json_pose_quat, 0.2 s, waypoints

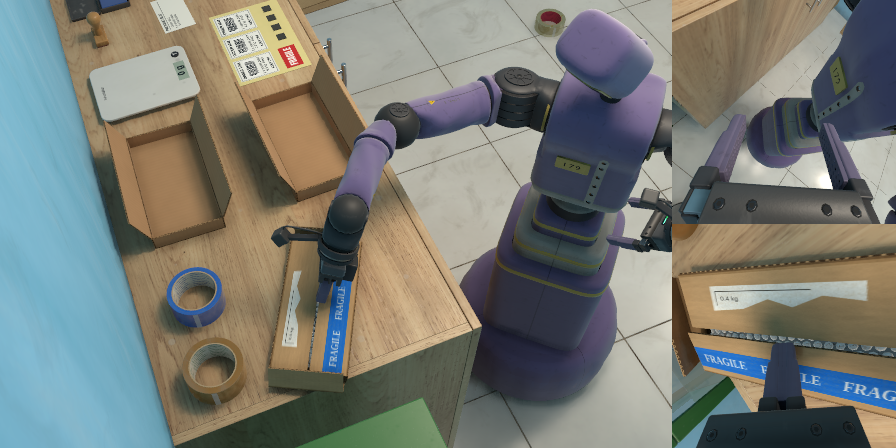R 535 -357 47, 40 -14 -91, -87 -36 -33, 0. L 267 86 147, -30 -76 -58, -95 20 23, 68. Camera 1131 -19 1231, -51 -26 -82, -40 92 -4
{"right": {"position": [0.535, -0.357, 0.047], "rotation": [0.061, -0.799, 0.562, -0.208], "gripper": 0.000}, "left": {"position": [0.267, 0.086, 0.147], "rotation": [0.414, 0.599, -0.655, 0.202], "gripper": 0.068}}

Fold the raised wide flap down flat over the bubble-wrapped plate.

{"right": {"position": [0.534, -0.361, 0.043], "rotation": [0.056, -0.798, 0.564, -0.204]}}
